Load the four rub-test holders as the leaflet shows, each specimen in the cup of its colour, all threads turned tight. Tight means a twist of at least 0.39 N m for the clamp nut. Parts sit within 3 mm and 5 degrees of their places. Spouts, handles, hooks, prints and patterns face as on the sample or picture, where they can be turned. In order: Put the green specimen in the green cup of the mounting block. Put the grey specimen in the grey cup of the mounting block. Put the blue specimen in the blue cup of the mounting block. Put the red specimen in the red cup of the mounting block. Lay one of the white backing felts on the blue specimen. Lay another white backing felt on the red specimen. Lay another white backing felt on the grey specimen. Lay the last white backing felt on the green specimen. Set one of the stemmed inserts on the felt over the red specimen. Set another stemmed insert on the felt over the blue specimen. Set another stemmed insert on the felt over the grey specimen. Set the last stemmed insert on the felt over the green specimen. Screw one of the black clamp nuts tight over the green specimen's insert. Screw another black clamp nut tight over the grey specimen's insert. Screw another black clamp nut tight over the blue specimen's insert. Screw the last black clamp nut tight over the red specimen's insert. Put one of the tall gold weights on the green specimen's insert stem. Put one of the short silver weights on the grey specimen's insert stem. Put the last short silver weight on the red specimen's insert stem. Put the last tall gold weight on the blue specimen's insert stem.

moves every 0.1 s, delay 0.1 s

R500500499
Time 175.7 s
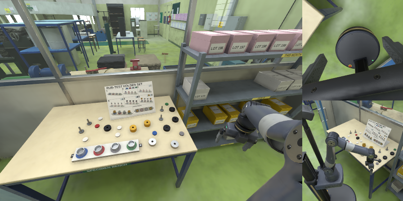C537 R600629327501600500592499462110e560532265

B503501504
B511505513
B522511525
B532517538
B540522548
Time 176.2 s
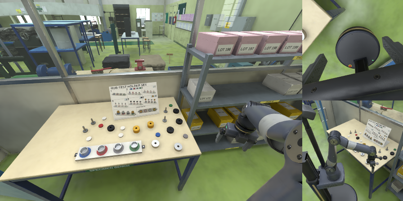C537 R600629328501600500592500462110e560532265

B547526556
B552529563
B554531567
B556532568
B556532568
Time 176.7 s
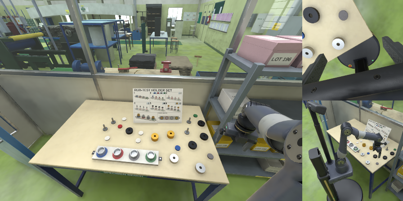C537 R600629328501600500592500462110e560532265

B551529562
B546526558
B540522549
B532517538
B523512527
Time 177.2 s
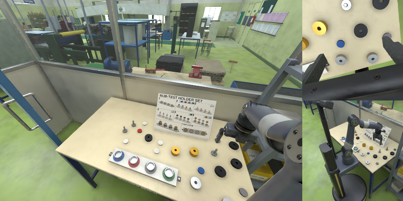C538 R600629327501600500592499462110e560532264

B512506515
hold
hold
hold
hold
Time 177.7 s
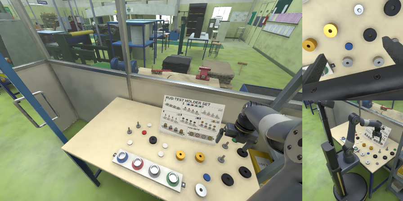C537 R600629327501600500592499462110e560532265

hold
hold
R506502504500500500460
R514506510500500501460
R523513516500500501460
R529520521500500500460
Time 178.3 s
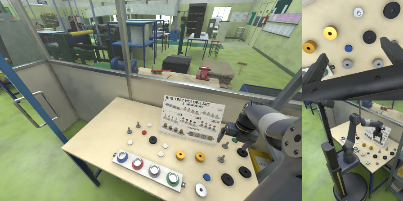C537 R605631331500600500592500462094e565534270

R533526525500500500460
R535529526500500500468
R536530527
R537530527
R538531528
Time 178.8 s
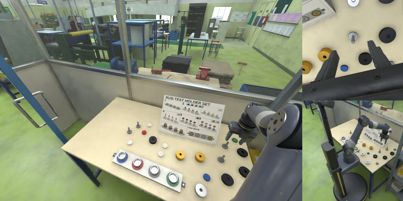C537 R624646345499600499592500462049e581549288

R537530527501501499500
R537530527
R536530528
R537530528
R537529527
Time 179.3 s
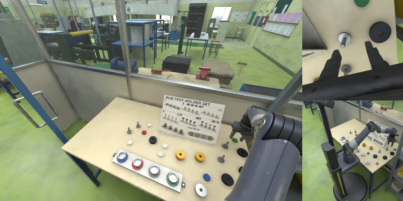C538 R647665361499600499592500461049e596574302

R531525523
R525521519
R517513513
R510508508
R505503503
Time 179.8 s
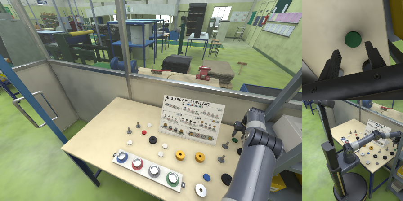C538 R659675370500600500592500461049e604600308

hold
hold
R499499500
hold
R499499499
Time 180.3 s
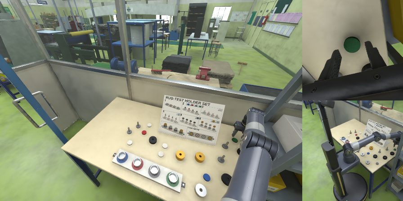C538 R660675371500600500592500461049e604601309

hold
hold
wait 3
R499498498
hold
hold
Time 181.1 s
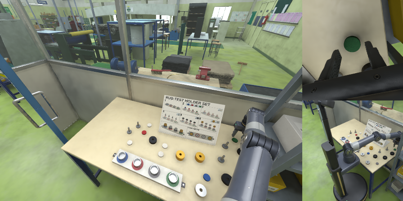C538 R659675370500600500592500461049e604600309

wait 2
R499502499
R498504499
R498505499
R499504499
R499505498
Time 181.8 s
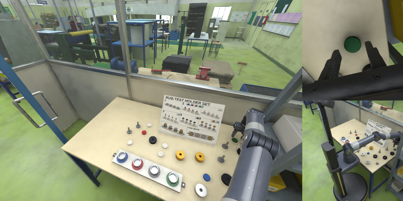C538 R659677370500600500592500461049e604600309

R499505499
R499505499
R499505499
R499504499
R499504499
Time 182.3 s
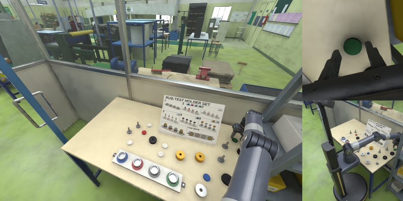C538 R659680370500600500592500461049e604601309

R499505499
R499506499
R500505499
R500503499
R500502499
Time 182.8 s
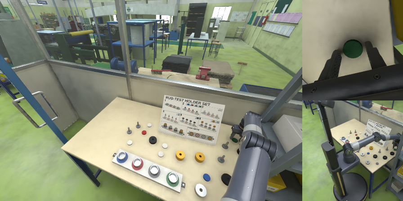C538 R659683370500600500592500461049e604603309

R500502500
R500502500
R499501499
R499501499
R500501499
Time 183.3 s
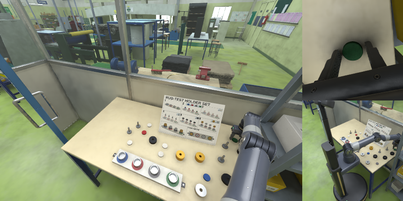C538 R659685370500600500592500461049e604604309

R500502499
R499502499
R499499499
hold
hold
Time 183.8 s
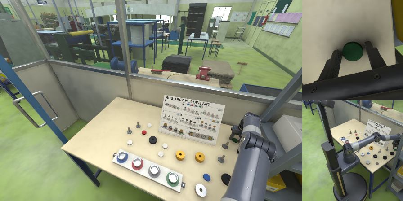C538 R659685370500600500592500461049e604604309

R500499499
hold
hold
R499499499500500500487
hold
hold
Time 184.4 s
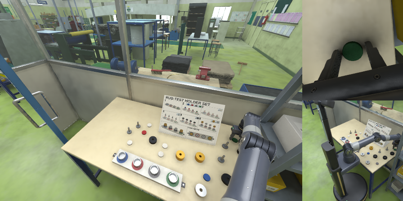C538 R659685370500600500592500461040e604604309

hold
R500496499
R500493499
hold
hold
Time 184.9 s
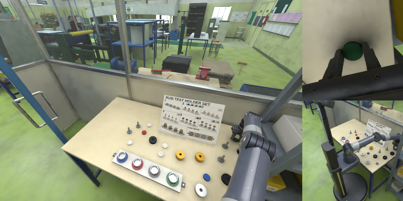C538 R659683370500600500592500461038e604603309

hold
R499487500
R498475499
R491464495
R482461490
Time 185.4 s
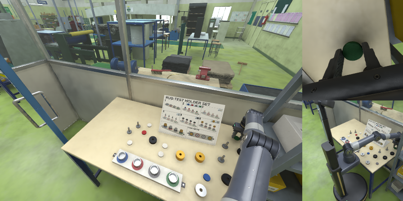C538 R657674369500600500592500461038e603595308

R469468484
R457480478
R450489475
R445496472
R444502471
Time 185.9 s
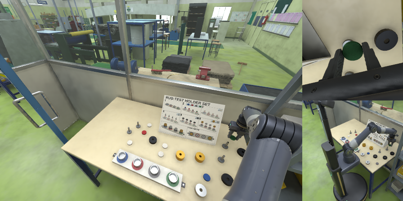C537 R634664359501600500592500461038e589565300

R442503470
R443502470
R444502470
R442502470
R444502471
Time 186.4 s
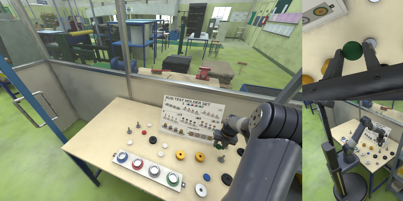C537 R603666344501600500592500461038e573548292

R444503471
R445503471
R445502471
R444502471
R443502471
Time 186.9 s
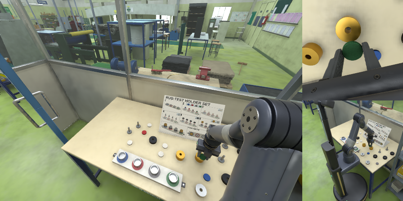C537 R571668329500600500592500461038e558539284

R444502472
R444502472
R444502471
R450502474
R459502479
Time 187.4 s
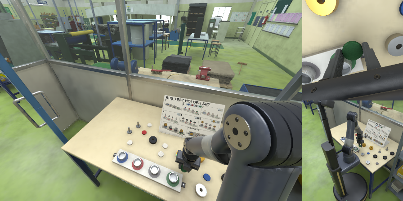C537 R541669314500600501592500461038e543535277

R471502486
R481501491
R489500495
hold
hold
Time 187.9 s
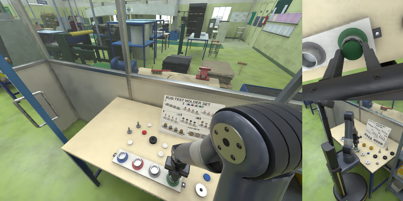C537 R531670310500600500592500461038e538535276

hold
hold
R501500500
R502500501
hold
hold
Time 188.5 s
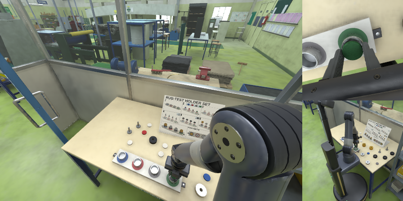C537 R532670310500600500592501461038e539535276

R499503497
R498506495
R499506496
R500505498
R501505499
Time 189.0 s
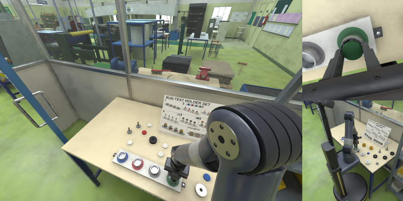C537 R531672309500600500592501461038e538536278

R501504499500500500510
R501502499
hold
hold
R500500500
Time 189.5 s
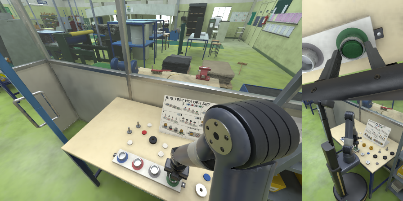C537 R531674309500600500592500461048e537536280

hold
hold
hold
hold
hold
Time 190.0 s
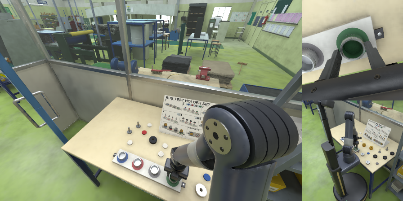C537 R531674309500600500592500461048e537536280

R507493498
R515488496
R528491492
R539497489
R548501486
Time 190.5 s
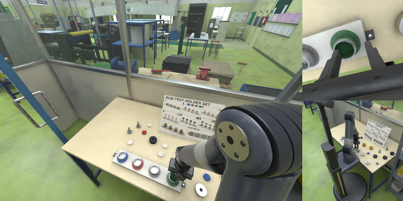C537 R540670307499600500592501461048e544534274

R553504485
R554505485
R555506484
R554506484
R556506485
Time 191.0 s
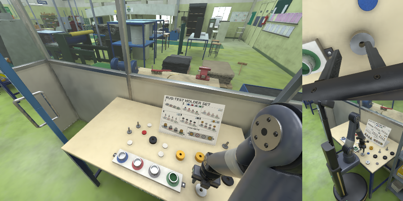C537 R568673298499600500592501461048e560535273

R556506485
R555507484
R555506485
R556506485
R556507485
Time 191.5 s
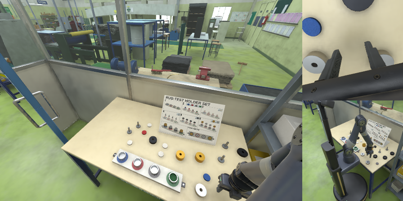C537 R601677288499600500592501461048e579539270

R553506485
R548505487
R539504490
R526503493
R517502495
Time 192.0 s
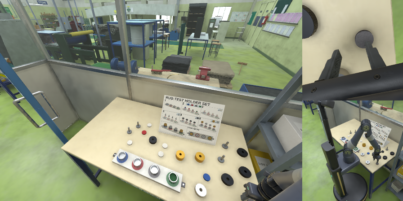C537 R622679282500600500592500461048e592544266

R508501498
hold
hold
hold
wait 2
R499499500
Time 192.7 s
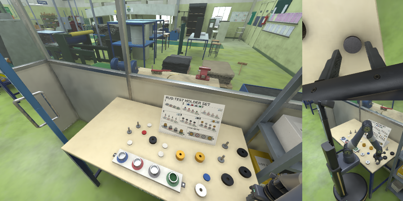C537 R625679281500600500592500461048e593545266

hold
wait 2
R500506500
R501512500
R501513500
R500511500
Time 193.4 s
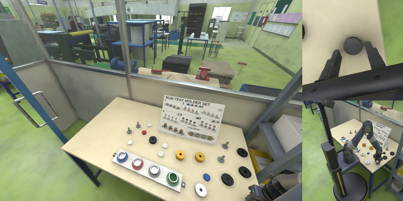C537 R626683281500600500592500461048e596547267

R499507500
R500504500
R500502500
hold
R500500500500500500488
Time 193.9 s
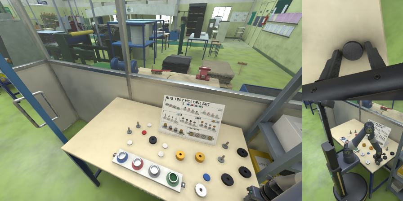C537 R626686281500600500592500461048e597549268

hold
hold
hold
hold
hold
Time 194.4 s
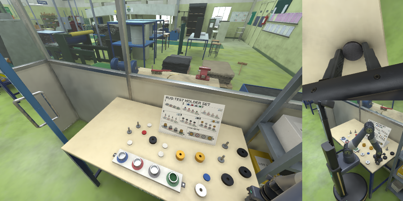C537 R626686281500600500592500461038e597549268

R499499500
R499495500
R500494499
hold
R500499500
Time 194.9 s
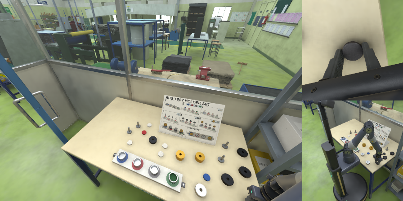C537 R626684281500600500592500461038e596548267

hold
hold
R491495502
R481491505
R470490509
R461491512
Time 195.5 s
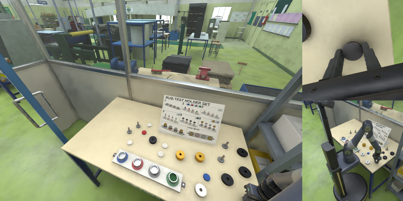C537 R618681284500600500592500461038e591545268

R451490515
R447490516
R444490517
R445491517
R454492514
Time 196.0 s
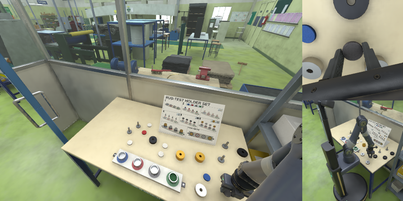C537 R590676293501600500592499461038e572538273

R464493511
R473495508
R483498505
R493499502
R498499500
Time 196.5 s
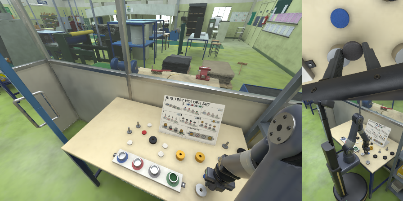C537 R577674298500600500592500461038e564536274

hold
hold
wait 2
R501500500
hold
hold
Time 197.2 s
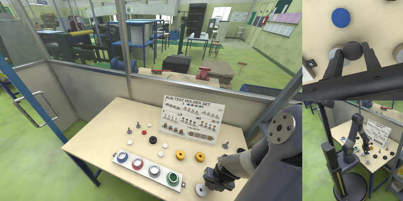C537 R577674298500600500592500461038e564536274

hold
B500504500
B499517499
B497532498
B496544498
B496546498
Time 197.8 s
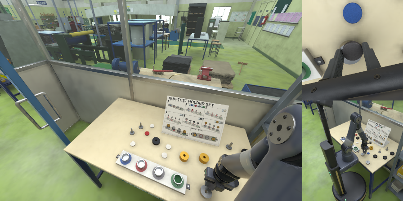C537 R577674298500600500592500461038e563536274

B497540499
R502500499 B498527499
hold
hold
hold
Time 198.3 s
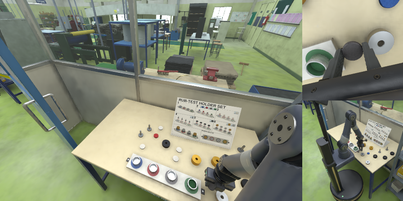C537 R578674297500600500592500461038e564536274

hold
hold
hold
hold
R494493501
R486487504
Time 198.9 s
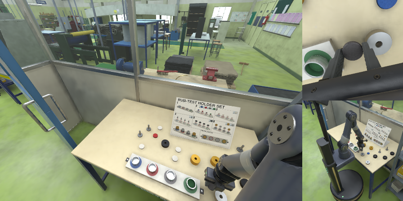C537 R577674298500600500592500461038e562535273

R472489508
R459494512
R450498515
R446500517
R443502518
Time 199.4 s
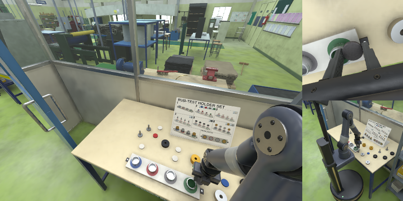C537 R557670304501600500592499461038e550533273

R443502517
R452502514
R461501512
R473501509
R483501505
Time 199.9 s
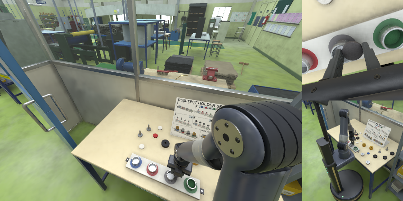C537 R532670313500600500592500461038e538536278

R492500502
hold
hold
hold
hold
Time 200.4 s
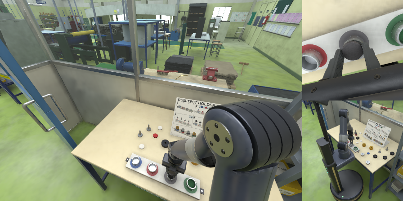C537 R529671314500600500592500461038e537536279

R499503495
R498506492
R499507494
R501505497500499500510
R501503499
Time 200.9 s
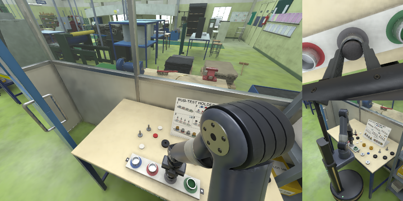C537 R528673312500600500592500461038e536537281

R501501500500500500500
hold
hold
hold
hold
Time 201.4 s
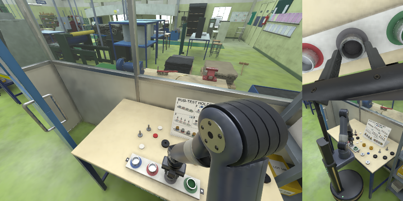C537 R528674312500600500592500462048e536537281

hold
R501498499
R507493499
R515489498
R529491497
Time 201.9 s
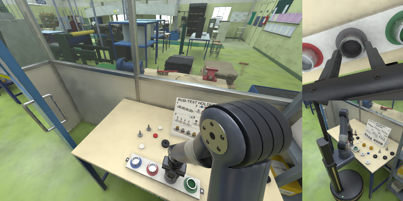C537 R530672312500600500592500462048e538536278

R543496496
R553501495
R557504495
R558505494
R559506494
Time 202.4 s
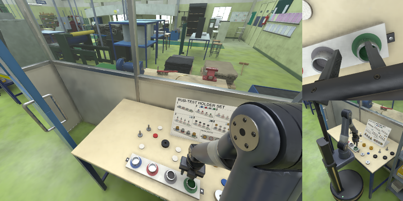C537 R559672309499600500592501462048e553535277

R561506495
R560506495
R559506495
R559507495
R550508495
